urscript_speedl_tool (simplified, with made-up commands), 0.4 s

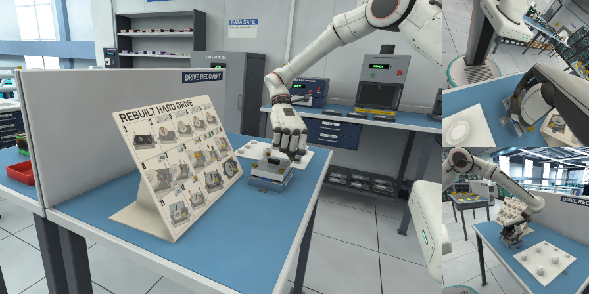R 255 315 856, 1 100 -3, 15 -3 -99, 2, tips 26 50 154, 26 83 157, 9 64 89, -14 60 80, -31 60 72. Base. Camera 369, 1 31 95, 100 -4 0

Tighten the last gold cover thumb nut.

speedl(in_tool([0.002, 0.004, 0.000, 0.01, 0.04, -1.44]), a=5)
rq_move(242)
set_thumb([0.000, -0.014, 0.003])
set_index([-0.002, 0.016, 0.003])
set_middle([0.000, 0.000, 0.000])
set_ring([0.000, 0.000, 0.000])
set_little([0.000, 0.000, 0.000])
set_base([0.000, 0.000, 0.000])
